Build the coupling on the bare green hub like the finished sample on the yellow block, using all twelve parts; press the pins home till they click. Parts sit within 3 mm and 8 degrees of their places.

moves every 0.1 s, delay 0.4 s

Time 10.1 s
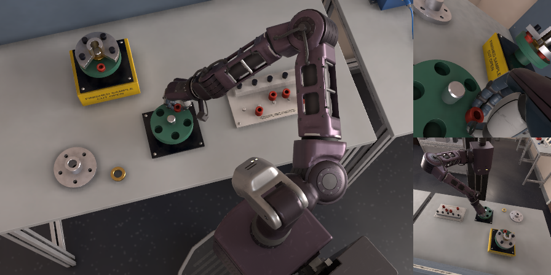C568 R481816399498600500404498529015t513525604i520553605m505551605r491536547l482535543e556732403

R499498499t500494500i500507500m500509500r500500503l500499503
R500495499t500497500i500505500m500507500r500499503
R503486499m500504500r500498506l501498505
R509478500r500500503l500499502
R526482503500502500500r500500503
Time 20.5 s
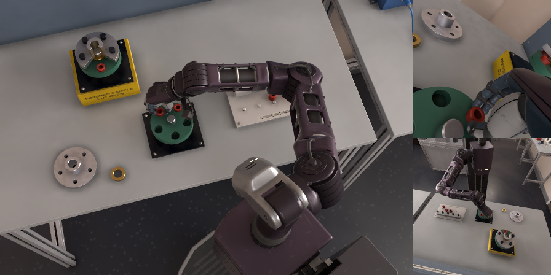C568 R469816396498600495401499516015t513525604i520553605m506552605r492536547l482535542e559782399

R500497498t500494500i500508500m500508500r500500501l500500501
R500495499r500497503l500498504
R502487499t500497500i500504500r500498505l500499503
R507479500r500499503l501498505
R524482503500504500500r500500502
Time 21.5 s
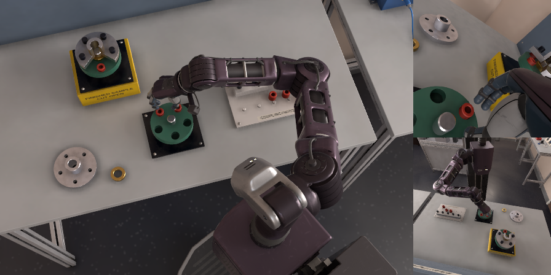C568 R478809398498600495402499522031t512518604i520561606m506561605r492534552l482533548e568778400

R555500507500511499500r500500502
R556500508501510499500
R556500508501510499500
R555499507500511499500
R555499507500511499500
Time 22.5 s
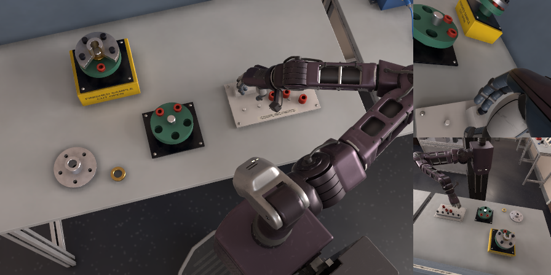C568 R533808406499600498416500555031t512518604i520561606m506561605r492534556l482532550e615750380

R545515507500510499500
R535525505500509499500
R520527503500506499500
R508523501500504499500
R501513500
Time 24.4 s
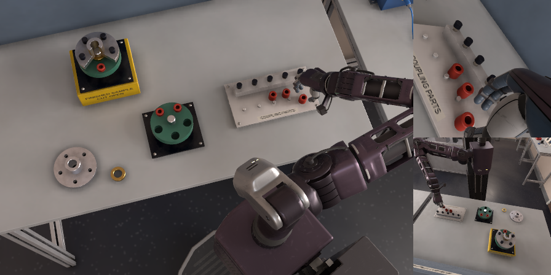C568 R569820411500600500435500576031t512518604i520561606m506561605r492534556l482532550e626736361

R498508499t500504500i500494500m500495500
Ri500498499m500499499
R499500499t501507498i499497499m499497499r500500498l500501499
Rt502511496i499496498m499495498l501500498
R499498500t502511496i499495498r500500497
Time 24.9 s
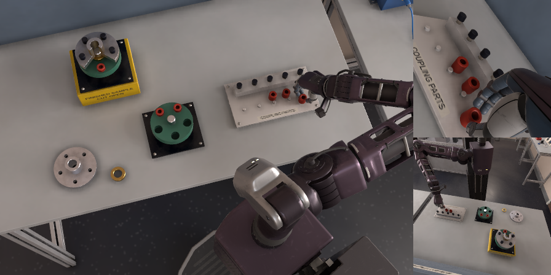C568 R569826412500600500435500576018t512524605i520556606m506554605r492534556l482532550e625740363

R499495500t501509497i500494498l501500498
R499485500t500506499i500495499r500500498l500500498
R499474499r500500498l500500498
R496460499500497500500r500500498l500500498e497469490
R489452499500493500500t500508498m500497499r500500498l500500498e492461493
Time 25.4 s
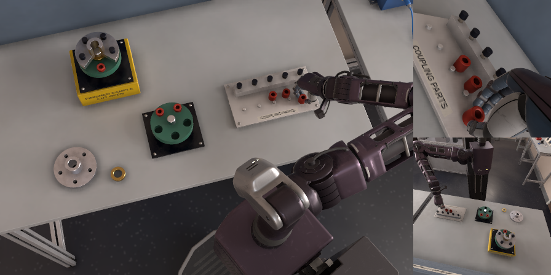C568 R569826412500600500435500576015t513526604i520554605m505553605r492534553l483533548e626740363

R472456499501491500500e490471502
R456468499500490500500t501510497m500496499r500500498l500501498e492495513
R445483498500490500500t501511497i499495499e494518524
R442494496500490500500m500495498r500501498e492535533
R440499493500491501500l500501499
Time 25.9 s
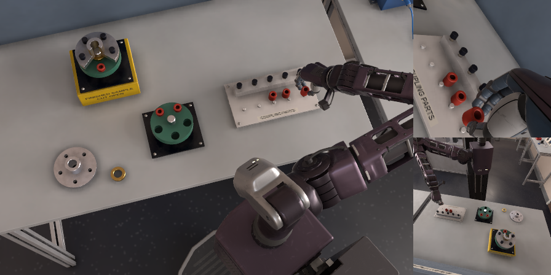C568 R568811412500600500431500573016t512525604i520553605m505552605r492533551l483533545e624728359

R440500492500491501500i499494498
R440500489500490500500
R441500488500490500500r499501499l500501500
R442500486500490500500
R442500484500490500500t501508498i499496499m500496499
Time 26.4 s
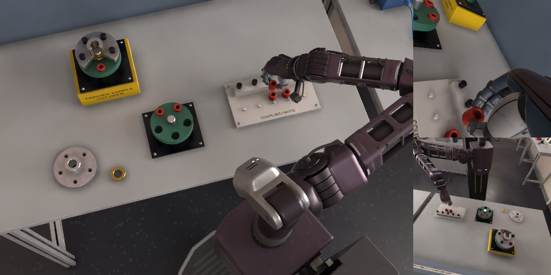C568 R539802409500600500419500559015t512526604i520554605m505552605r492534548l482534543e617744376

R442500481501490501500r500501500e444537526
R443500479501491501500e445517524
R444499477500491500500i499495499e444505522
R446499477500490500500t501510498m500495498e446496519
R447500474500490500500t502511497i499494498e447490516
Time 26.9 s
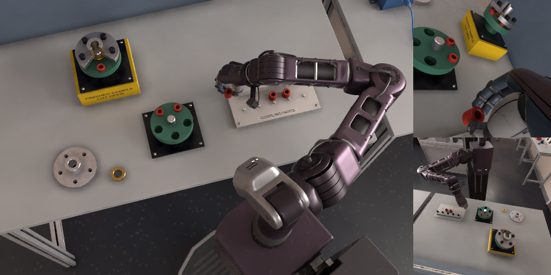C568 R509802403500600500410500544015t512525604i520553605m505552605r491535547l482535543e593773393

R448501473500490501500m500494498e447485512
R454507475500491501500e453490506
R462515478500492501500e464501501
R478521486500494501500
R492522494500496501500
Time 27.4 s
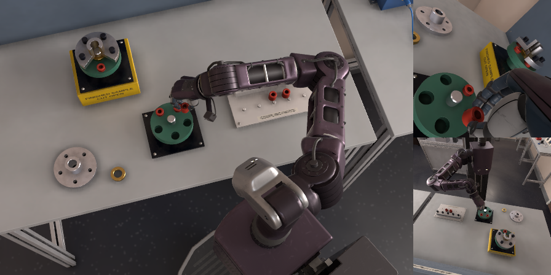C568 R481803391501600500404501528015t512525604i520553605m505552605r492536547l482535543e564771403

R500515498
hold
hold
hold
hold
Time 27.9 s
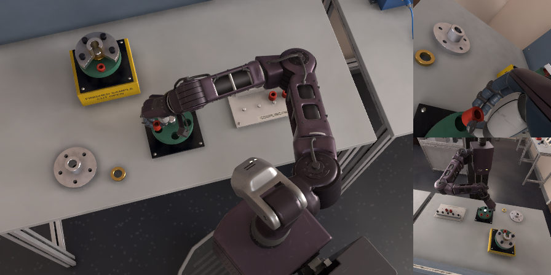C568 R468810384500600500401500517015t513525604i520553605m505552606r492536547l482535543e554773402

hold
hold
R500499498t500511496m500495497
hold
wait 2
R500501500
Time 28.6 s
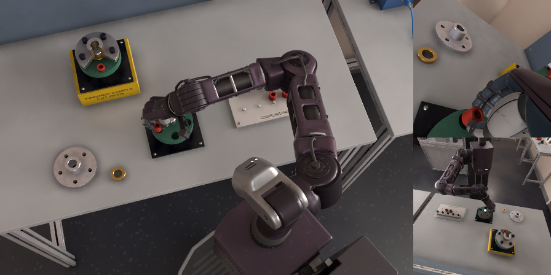C568 R468812384500600500401500517015t513525604i520553605m505552606r492536547l482535543e555774402

R501503500
R501504500
R500503499
R499503499
R499504498
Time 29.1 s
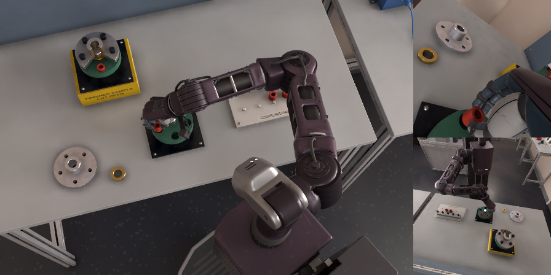C568 R468812384500600500401500517015t512525604i520553605m506552605r492536547l482535543e555774402

R500506498
R500507499
R500505499
hold
hold
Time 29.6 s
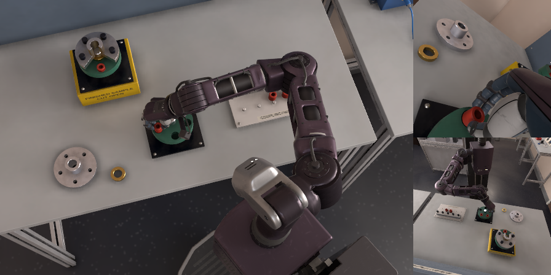C568 R468814384500600500401500517015t512525604i520553605m506552605r492536547l482535543e555775402

hold
Rt501506499i500497499m500497499
R500498499t499500500i500499500m500499500
Rt500498500i500502500m500502500
Rt500496500i500505500m500504500
R500498499t501495500i500507500m500508500r500500501l500500501
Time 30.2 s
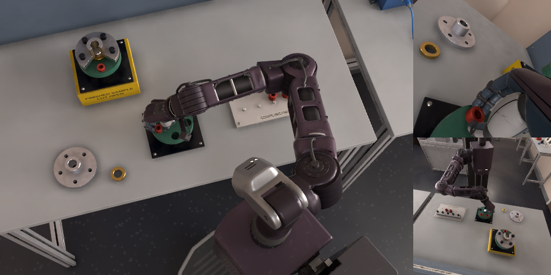C568 R468816384500600500401500517015t512525604i520553605m506552605r492536547l482535543e555776401

R500495499t501495500r500499504l500498504
R501486499r500499503l500499503
R506480501r500499505l501498504
R521483507500501500500r500499504l501499503
R538491513500502500500r500499504
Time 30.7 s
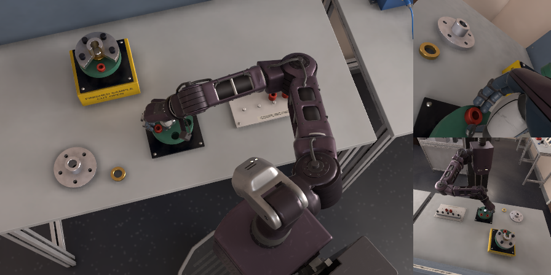C568 R468815384500600500401500517026t512520604i520559605m506558605r492536548l482535543e556775401

R548497517500503500500r500500502
R550499518500504500500l500500501
R550500517500504500500r500500501l500500501
R550500517500503499500
R550499518500503499500
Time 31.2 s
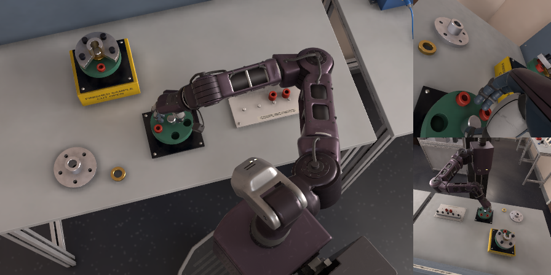C568 R479809388499600500402499519031t512518604i520561605m506561605r492534554l482533549e564771402

R550499519500504499500
R550500518500504500500
R550500518500504500500
R551500518500504499500
R550500518500503499500
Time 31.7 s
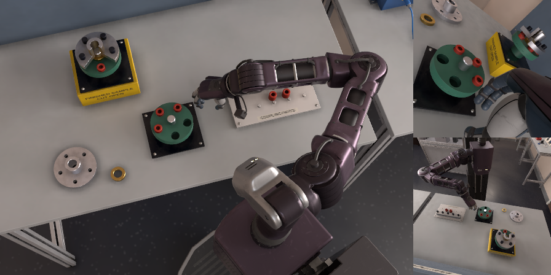C568 R505808398499600500403499525031t512518604i520561605m506561605r492534556l482533550e592764396

R550503518500503499500
R548506518500504500500
R541516515500504500500
R530525512500503499500e507498491
R517527507500502499500
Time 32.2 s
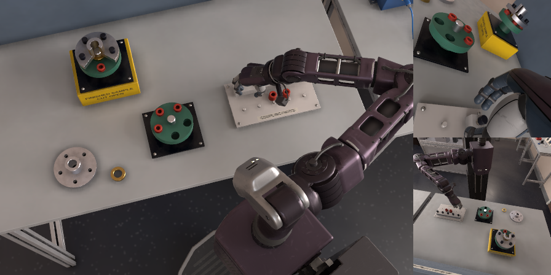C568 R531809408500600501405499531031t512518604i520561605m506561605r492534556l482533550e614753381

R506521503
R501512499
R499504499
hold
hold
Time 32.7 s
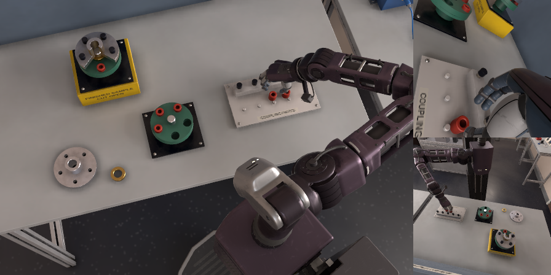C568 R548818414500600500407500536031t512518604i520561605m506561605r492534556l482533550e620748373

hold
hold
R498500499
R498500500
R498500500
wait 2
R499506499
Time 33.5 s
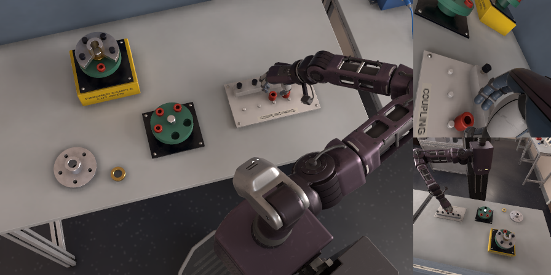C568 R548820414500600500407500536031t512518604i520561605m506561605r492534556l482533550e620748374

R499513499t500505500i500494500m500494500
R499516499t500502500i500498500m500498500
R499514499t500506499i499497499m499497499r500500499
R499508499t500503500i500495500m500495500r499500500
Ri500496500m500496500r499500500
Rt500502501i500496501m500497501r500500501
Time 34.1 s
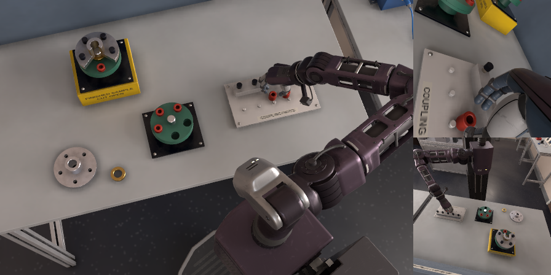C568 R548824414500600500407500536026t513520604i520558605m506558605r492534556l482533550e619750375

Rt500499500i499500500m499500500
R499499500t500504499i500498499m500498499r500500499
R499496500t501509497i499496498m500496498r500500497l500500498
R499487500t501507498i500497499m500497499l501500498
R498477499t501507498i500497499m500497499
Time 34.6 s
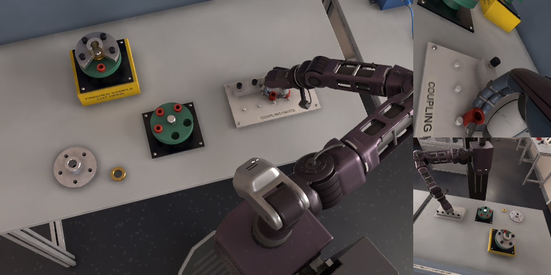C568 R548827414500600501407500536019t513523604i520554605m506554605r491534555l482533550e618750376

R496464498500498500500t500506499r500500498l501500498
R491457495500496500500i499496499m500496499r500500498
R478461488499495500500r500500498l500500498
R465472482499494500500t501508498i499496499r500500498l500500498
R456485479500494500500t501507498r500500498
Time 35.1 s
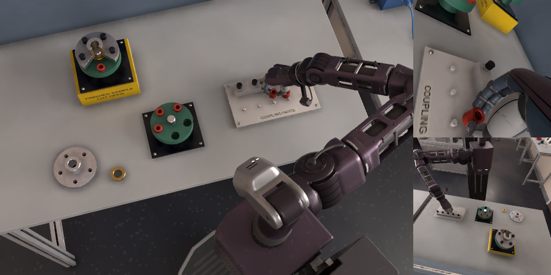C568 R547820414500600500407500536016t513525604i520553605m505554605r492534553l483533548e620748373

R452495477500494500500i500497499m500497499r500500498l500501498
R451499475500494500500r500501498
R451500475500494500500
R451500475500494500500
R451500475500494500500e459518529
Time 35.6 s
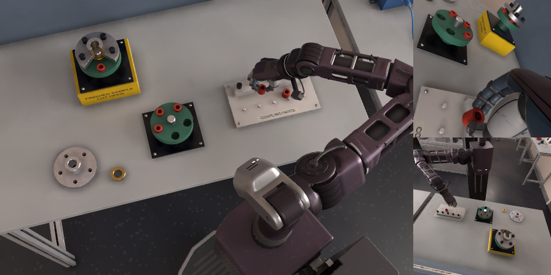C568 R533805406500600500404500527016t513524604i520553605m505553605r492533550l482533545e615751380

R452500475500494501500e455515526
R452499475500494501500e453516523
R452500475500494500500
R453501475500494500500
R456504477500494500500
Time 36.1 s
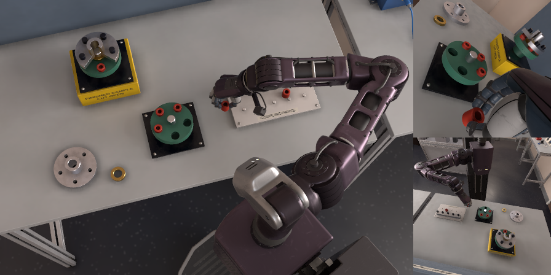C568 R510806395500600500402500517016t513524604i520553605m506553605r492534548l482534544e600761392

R461508479500495501500
R475513486500496501500
R488516493t500508498i499496499m500496498r500501499l500501499
R497511497501499500500t500507498i499497499
Rt500506499m500497499
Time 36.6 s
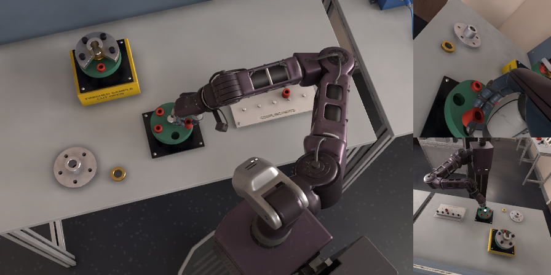C568 R486806383500600500400500507016t513524604i520553605m506553605r492534548l482534544e573769402

Rr499501499
Ri500497500
hold
hold
Rt501508498i499496499m499495499
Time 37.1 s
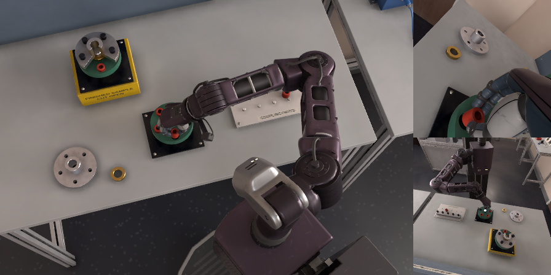C568 R479812379500600500400500503016t513524604i520553605m506553605r492535547l482535543e565774402

R501500499
hold
hold
hold
R499500499500500501500
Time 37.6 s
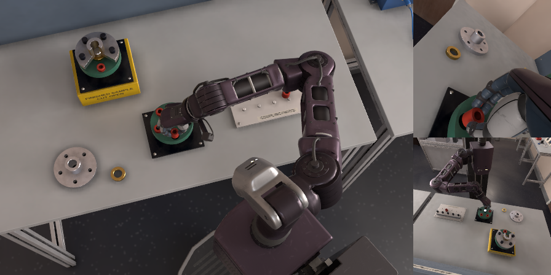C568 R479812379500600500400500503016t513524604i520553605m505553605r491536547l482535543e566774402

R499501499501500502500
R499503499
R499504498
R499504499
R500504499
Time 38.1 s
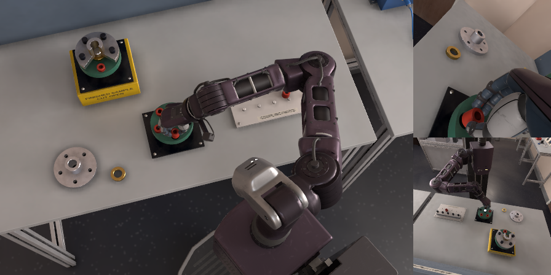C568 R479812379499600501400499503016t513524604i520553605m505553605r491536547l482535543e566774402

R500506499
R500507499
R499505499t499508498m500496498
hold
hold
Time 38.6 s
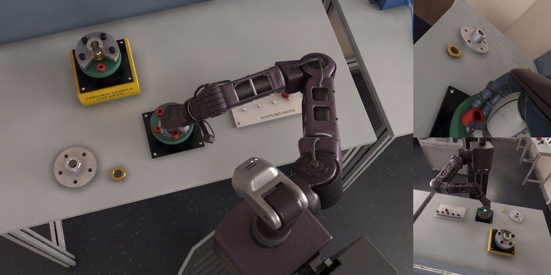C568 R479814379498600501400498503016t513524604i520553605m505553605r491536547l482535543e567775401

R500500499
Rt500506499m500497499
Rt500502500i500499500m500499500
R499499499t500499500i500501500m500501500
Rt500497500i500504500m500503500
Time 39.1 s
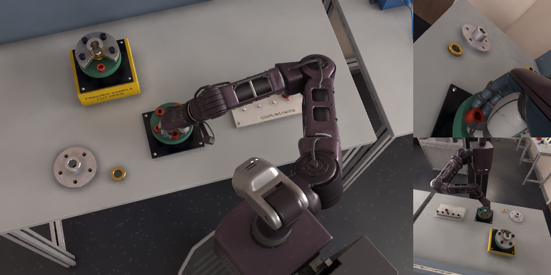C568 R479816379498600501400498503016t512524604i520553605m505553605r491536547l482535543e567776401

R500498499t500495500i500506500m500505500
R500497499t500494500i500507500m500507500r500500503l500499503
R500495499t501497500r500499503
R501487499i500502500m500503500r500498506l501498505
R506480502r500500503l500499503
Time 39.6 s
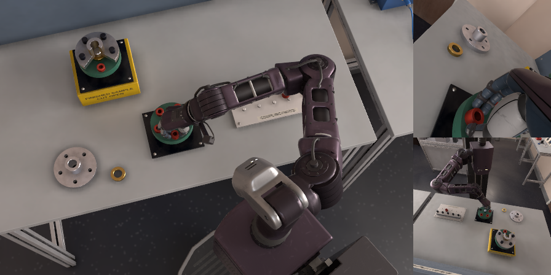C568 R479816379498600501400498503020t512522604i520555605m505555605r491536547l482535543e567776401

R521483509500503500500r500500503l500500502
R537491517500506499500l500500501
R547497521500507499500r500500502l501500501
R550499522500507499500l501500501
R549499522500507500500l501500501
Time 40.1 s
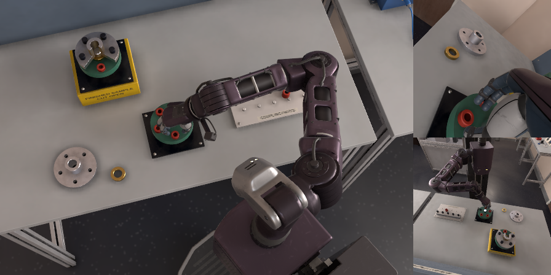C568 R481810380498600501400498503030t513518604i520561605m505561605r491534552l482533548e567773401

R549500522500507500500r500500501l500500501
R549500522499507499500
R549500522499507499500r500499501
R549499523500508499500
R549500523500508500500
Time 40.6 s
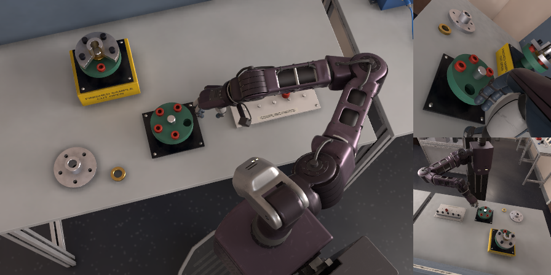C568 R508808393498600501401498517030t513518604i520560605m505561605r491535554l482533549e598763393

R550500523500507500500
R549500523500507499500
R549502523500508499500e520484472
R547506522499508499500e513489478
R539516519499507500500e507494487
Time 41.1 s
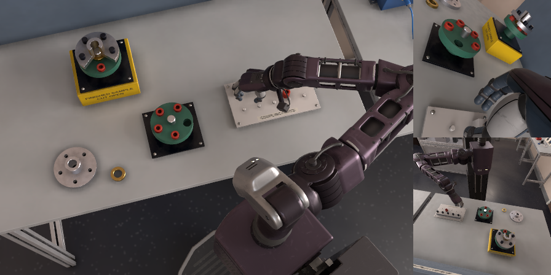C568 R534808405499600501404499529030t513518604i520560605m505561605r491534555l482533550e617749377

R530526514500506499500e503498495
R517526508
R507522503500502499500
R500513500
R499504500500501500500
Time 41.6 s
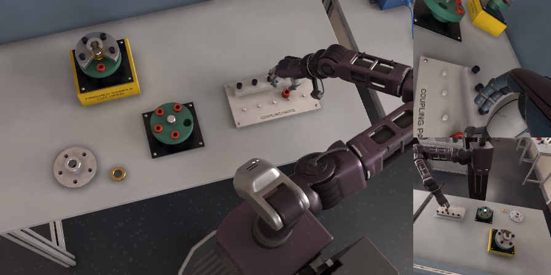C568 R554813414499600500408499540030t513518604i520560605m505561605r491534555l482533550e623744368

hold
hold
hold
hold
R498500499
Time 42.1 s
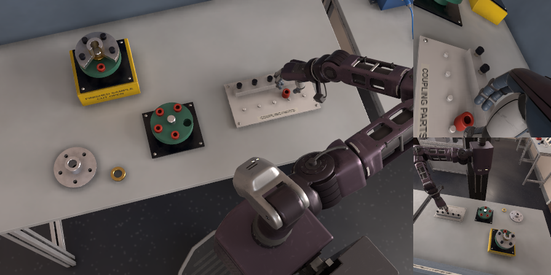C568 R558820416500600500410500543030t513518604i520560605m505561605r491534555l482533550e623745369

R497500500
hold
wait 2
R499506499
R499513499t500506500i500495500m500495500
R499516499t500510500
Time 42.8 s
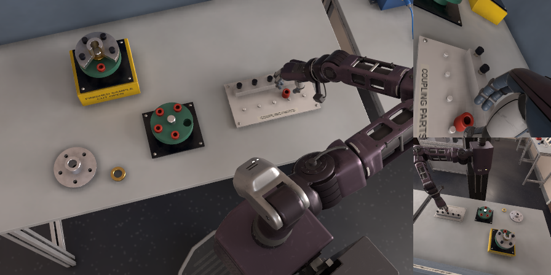C568 R557820416500600500410500543030t513518604i520560605m505561605r491534555l482533550e623745369

R499513499t500505500i500494500m500494500
R499508499t500504500i500494500m500494500
Rt500500499i500498500m500499500
Rt500506498i500499499m500499499r500500499
Rt501511497i499497499m500498498r500500497l501500498
